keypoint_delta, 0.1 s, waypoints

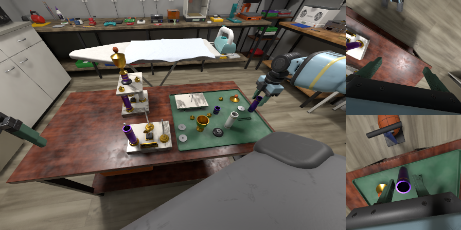R 462 424 470, 1 100 0, 7 0 -100, 48. L -386 262 111, 0 100 0, -90 0 -44, 110. Base. Head -26 49. Camera 508, 0 76 65, 100 0 0

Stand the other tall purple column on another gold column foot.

R501501500500500478497501522 L500500499 B500500500 E503500
